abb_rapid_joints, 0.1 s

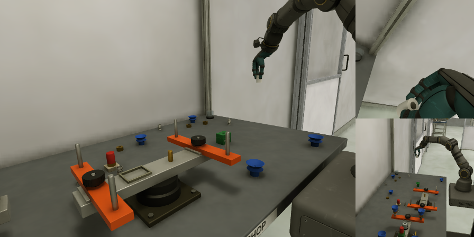R joints 20 31 -25 70 22 45 -15, 531 -327 197, 0 0 -100, 84 -54 0, 15, tips 13 24 104, 18 51 105, 3 53 105. Torso joints 519. Base. Camera 58 506 247, 76 -61 -23, -63 -77 -6
MoveAbsJ [20.5,30.7,-24.6,70.5,21.6,45.3,-15.4], vmax, fine, tool0;
g_MoveTo 14.9;
Set_thumb [12.6,24.3,104.2];
Set_index [18.1,51.1,105.4];
Set_middle [3.3,52.6,105.0];
Set_torso [519.2];
Set_base [0.0,0.0,0.0];

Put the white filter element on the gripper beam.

MoveAbsJ [12.9,17.8,-23.5,88.0,17.5,39.6,-16.7], vmax, fine, tool0;
g_MoveTo 0.0;
Set_thumb [12.9,32.1,102.3];
Set_index [17.6,47.4,104.0];
Set_middle [3.4,50.0,104.1];
